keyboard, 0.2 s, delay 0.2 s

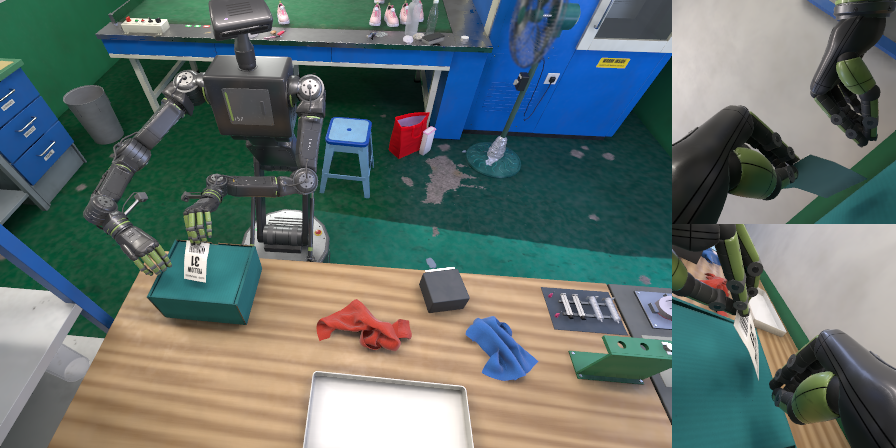R -495 835 537, 33 91 -23, 75 -40 -52, 0, tips 14 42 123, 22 52 126, 4 50 125, -13 51 122, -28 53 109. L -408 797 594, 10 47 -88, 17 86 48, 0, tips 15 -40 124, 23 -49 125, 5 -51 126, -12 -46 121, -28 -48 109. Base. Camera 1045, 0 77 63, 100 0 0

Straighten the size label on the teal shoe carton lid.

L> s1
